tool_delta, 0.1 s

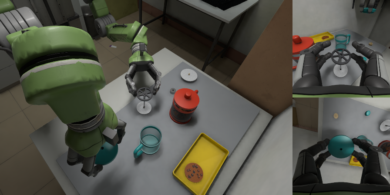R -87 386 132, 0 100 0, 49 0 87, 54, tips 19 -35 146, 18 35 147, -18 35 146, -18 -36 146. L 12 462 366, 14 24 -96, -99 0 -14, 53, tips 18 34 147, 18 -34 147, -18 -35 147, -18 35 147. Base. Camera 600, 3 81 59, 100 -4 0

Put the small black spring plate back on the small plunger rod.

R500500500500500500485t500508499i498488498m498489498r498513498 L486501503500500500501t500500500i500500500m500507499r500494499 B500500500
